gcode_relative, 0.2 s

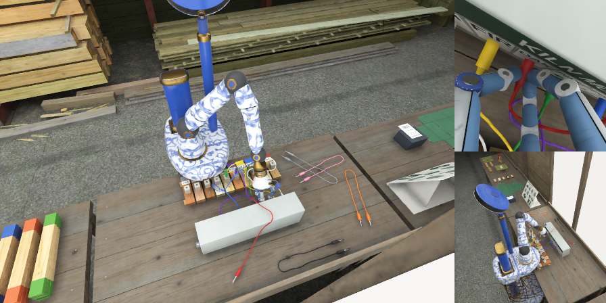R 442 264 64, 50 -1 -87, 0 -100 2, 4, tips 0 -20 145, 5 1 147, -5 2 146. Base. Camera 899 -42 1092, -61 17 -77, 30 95 -3

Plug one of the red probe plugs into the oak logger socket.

G91 G1 X1.1 Y0.3 Z-0.8 A0.0 B0.0 C0.0 S41.5
